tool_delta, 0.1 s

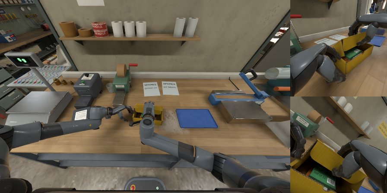R 19 556 416, 8 85 53, 12 -53 84, 33, tips 17 20 123, 26 69 124, 6 70 124, -14 68 121. L -116 606 393, 58 80 -14, -46 18 -87, 50, tips 16 -14 123, 27 -80 125, 6 -80 124, -16 -80 121. Base. Head 0 46. Camera 1536, 0 71 70, 100 0 0

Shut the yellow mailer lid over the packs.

R499498505496500500497t500501500i500499500m500499500r500499500 L493502511496499497501t500500500i500499501m500500500r500500500 B500500500
